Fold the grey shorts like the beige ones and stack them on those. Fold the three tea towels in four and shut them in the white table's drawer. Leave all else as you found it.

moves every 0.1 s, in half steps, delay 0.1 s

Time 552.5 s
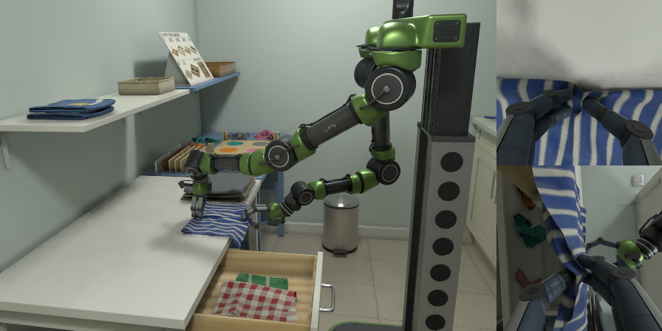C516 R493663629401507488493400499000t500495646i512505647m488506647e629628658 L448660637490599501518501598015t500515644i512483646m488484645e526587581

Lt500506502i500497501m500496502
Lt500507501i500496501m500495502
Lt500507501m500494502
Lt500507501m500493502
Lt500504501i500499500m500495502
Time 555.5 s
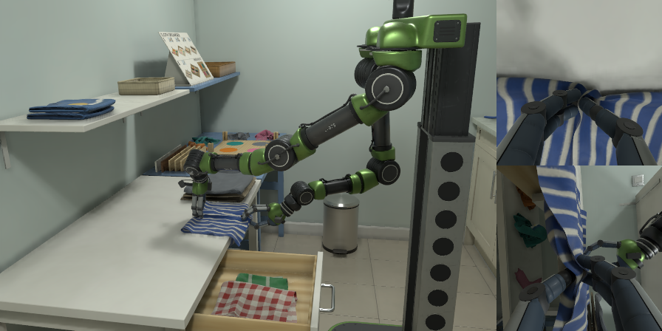C516 R492663629401507488493400499000t500495646i512505647m488506647e629628658 L448660637490599502518500598000t500509645i512494648m488492646e526588581

Lt500483492i500513493m500512495
Lt500475485i500519488m500519491
Lt500475485i500520488m500519491
hold
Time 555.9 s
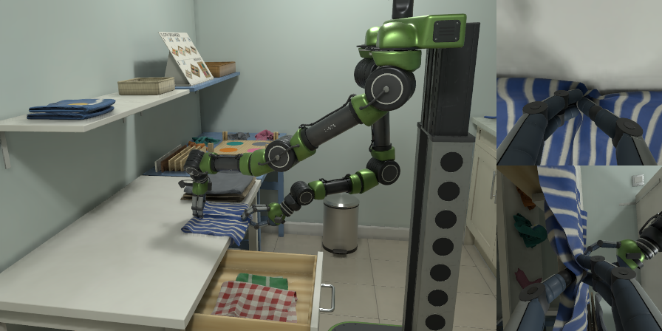C516 R492663629401507488493400499000t500495646i512505647m488506647e629628658 L448660637490599502518500598000t500506644i512496646m488494645e527588581

L502504496
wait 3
L502506496
hold
hold
R502488498 L502494498500500502500
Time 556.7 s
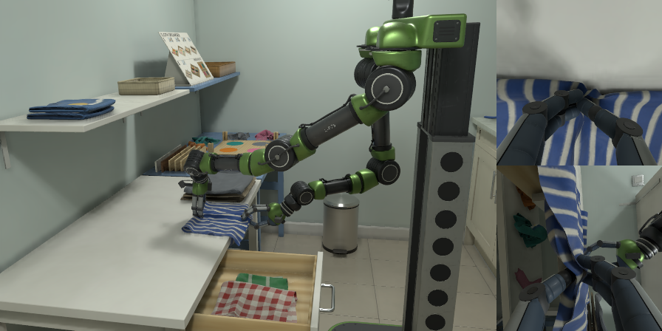C516 R493663629401507488493400499000t500495646i512505647m488506647e629628658 L448660637490599502518500598000t500506644i512496646m488494645e526587581

R502474498500498498500 L504482498
R502454498500496496500 L504462498
R504440500500496496500 L504442498500500502500t500478487
R504432500500494496500 L506432498502500504500
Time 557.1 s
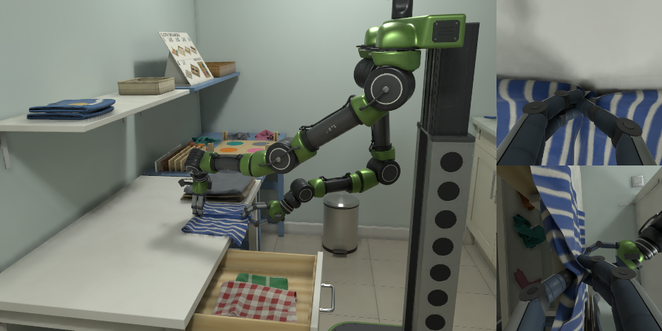C516 R492658629401509486492400499000t500495646i512505647m488506647e629628658 L448657637489599502518500598000t500505644i512497646m488495645e528591580

R506428498500494496500 L506430498i500518490
R506428498500492498500 L506432498502500502500
R506428498500492498500 L506432496504500502500
R508430500500492498500 L508430496506500502500
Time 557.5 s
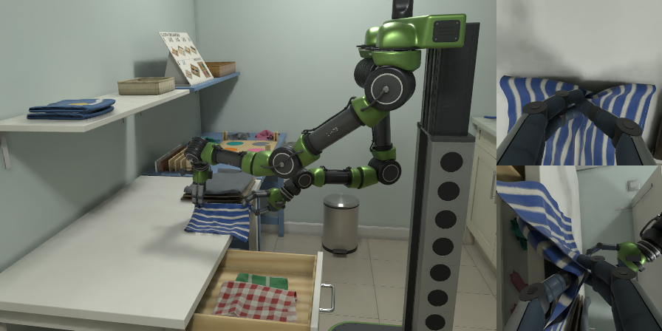C516 R493647628402511482489401499000t500495646i512505647m488506647e630627658 L449645637487599503518499598000t500505644i512497646m488495645e530593579

R508428498500492500500 L510432496506500504500
R510428498502492500500 L512432498506500502500
R510428498500492500500 L512432498506500502500
R518432497498490498500 L518434495
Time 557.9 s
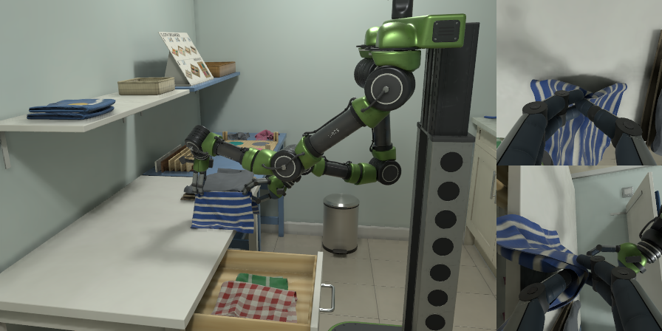C516 R494635628403512478489401498000t500495646i512505647m488506647e629628657 L450634636486599507518496598000t500505644i512497646m488495645e531595578

R526436495496490496500 L526436493504500502500
R534438493494490494500 L534440491504500502500
R538438493492490492500 L540442491504500502500
R540440493490492492500 L542444491504500502500
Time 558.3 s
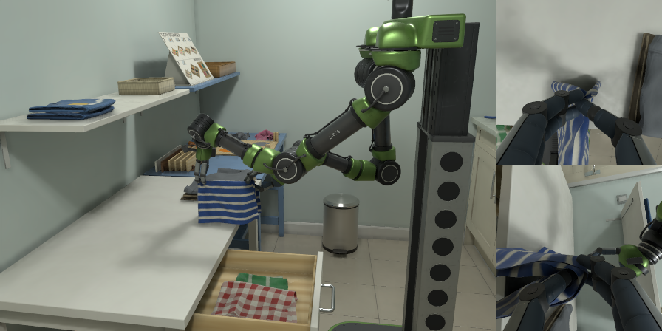C516 R499624628405514472486401500000t500495646i512505647m488506647e630628657 L454623635485598509518494598000t500505644i512497646m488495645e534598577

R542446493490492492500 L544448491504500500500
R550464489490494490500 L552466490
R560482488490496488500 L560484488502500500500
R566494486490498486500 L568498486
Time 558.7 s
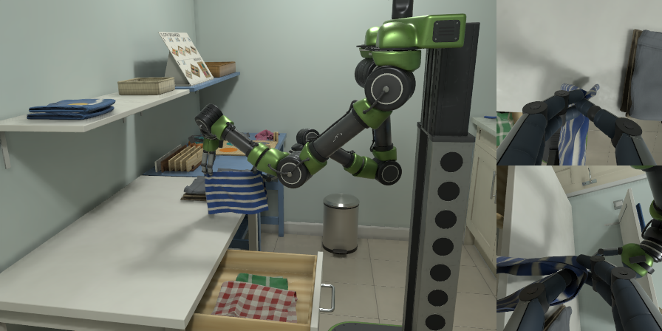C516 R506616626407517467480402505000t500495646i512505647m488506647e632627657 L462616634484598511518492598000t500505644i512497646m488495645e537602575

R568498486490498486500 L568502486
R558500486492498486500 L560504488
R546502491494498488500 L546504491
R528500493 L528502493
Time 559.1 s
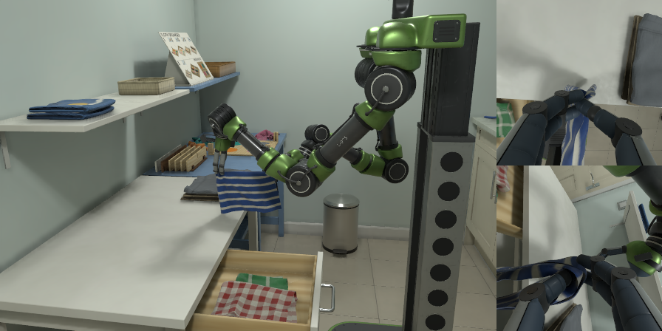C516 R517616624409522465473404510000t500495646i512505647m488506647e639626659 L472616632484598512519491598000t500505644i512497646m488495645e544608573

hold
hold
hold
hold
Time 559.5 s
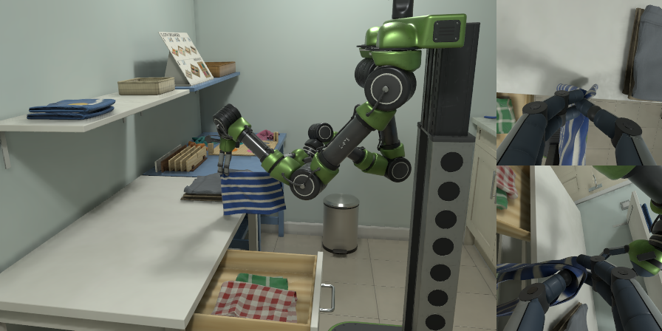C516 R519616624410524465470405511000t500495646i512505647m488506647e640625659 L475617631484598512518491598000t500505644i512497646m488495645e545609573

hold
hold
R502500500
hold
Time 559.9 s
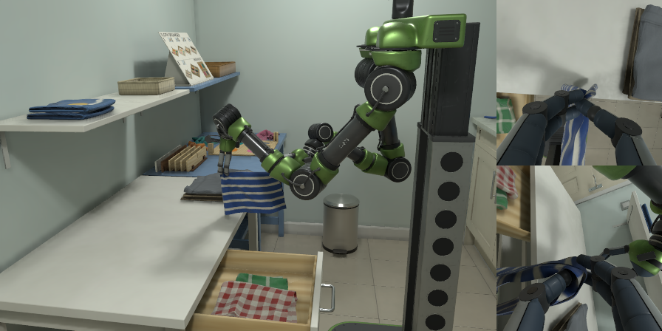C516 R519616624410524465470405511000t500495646i512505647m488506647e640625659 L475617631484598512519491598000t500505644i512497646m488495645e545609573

hold
hold
hold
hold
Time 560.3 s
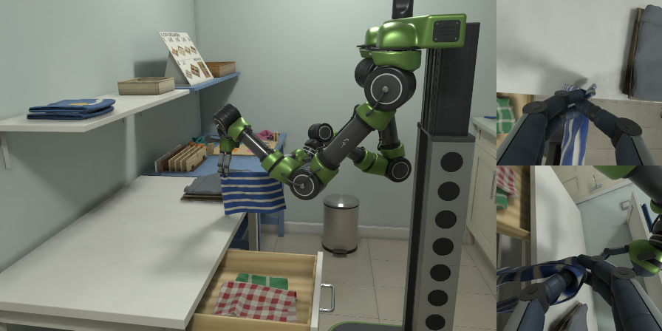C516 R519616624410524465470405511000t500495646i512505647m488506647e640625659 L475617631484598512519491598000t500505644i512497646m488495645e545609573

hold
B500502500
B499508500
L502500498 B498518500
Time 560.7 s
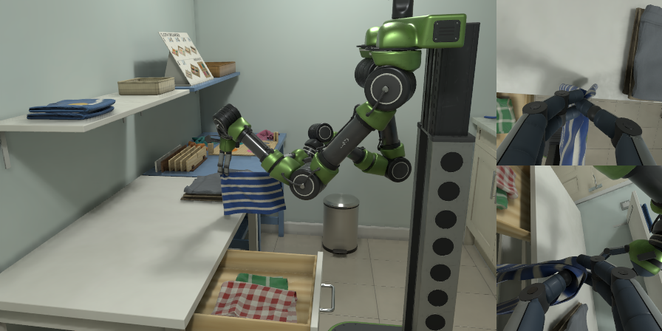C516 R519616623410524465470405511000t500495646i512505647m488506647e640625658 L475617631484598511519492598000t500505644i512497646m488495645e545609572

B498529500
L502498490 B497540500
B496548500
B496555499
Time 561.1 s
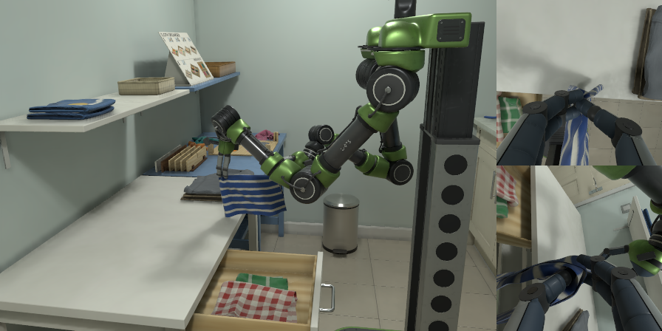C516 R518616610410524465470405511000t500495646i512505647m488506647e638625642 L473617618484598511518492598000t500505644i512497646m488495645e544609556

B496560499
B495564499
B494567500
B494568500
